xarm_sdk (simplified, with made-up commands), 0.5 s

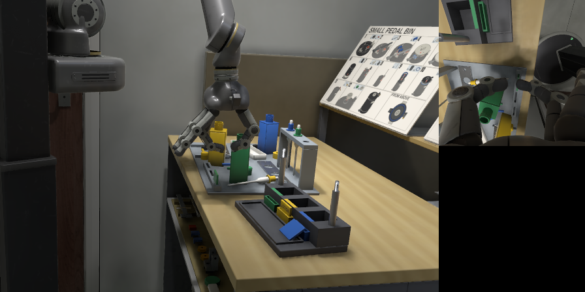R 322 -304 941, 4 -9 -100, -86 50 -8, 15, tips 0 -20 158, 30 125 157, 0 18 160, -30 124 157. Base. Camera -450 -1146 1234, 64 73 -24, 76 -65 6
arm.set_servo_cartesian([322.2, -304.3, 940.9, -175.4, -3.1, -120.1])
arm.set_gripper_position(81)
arm.move_thumb(0.0, -19.9, 157.5)
arm.move_index(30.3, 124.6, 156.7)
arm.move_middle(0.0, 18.0, 159.9)
arm.move_ring(-30.3, 124.4, 156.9)
base.move(0.0, 0.0, 0.0)

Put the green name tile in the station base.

arm.set_servo_cartesian([330.3, -251.7, 914.5, -176.1, -0.2, -121.2])
arm.set_gripper_position(82)
arm.move_thumb(0.0, -20.1, 157.6)
arm.move_index(30.3, 124.2, 157.2)
arm.move_middle(0.0, 18.8, 160.1)
arm.move_ring(-30.3, 124.2, 157.0)
